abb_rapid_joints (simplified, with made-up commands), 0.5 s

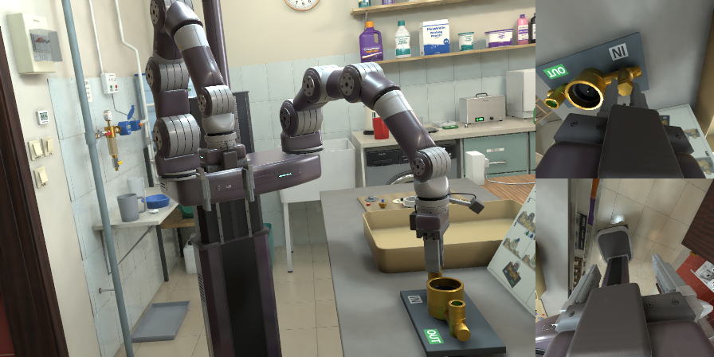R joints -7 -1 19 131 0 31 7, 311 -160 1133, 0 0 -100, 0 -100 0, 94. L joints 1 56 22 59 0 42 -149, 564 203 957, 0 0 -100, -54 84 0, 25. Torso joints 849. Base. Camera 1350 -543 1394, -89 42 -20, 44 89 -11
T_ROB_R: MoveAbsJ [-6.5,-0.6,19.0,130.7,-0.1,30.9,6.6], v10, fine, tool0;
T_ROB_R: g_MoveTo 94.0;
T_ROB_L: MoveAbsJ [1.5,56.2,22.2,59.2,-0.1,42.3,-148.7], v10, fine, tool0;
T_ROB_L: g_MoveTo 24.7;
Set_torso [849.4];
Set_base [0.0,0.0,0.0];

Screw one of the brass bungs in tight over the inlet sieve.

T_ROB_R: MoveAbsJ [-6.6,-0.4,19.0,130.5,-0.1,30.9,6.7], v10, fine, tool0;
T_ROB_L: MoveAbsJ [1.5,56.1,22.2,59.3,0.0,42.5,-148.8], v10, fine, tool0;
T_ROB_L: g_MoveTo 35.7;
Set_base [-0.2,0.0,0.0];
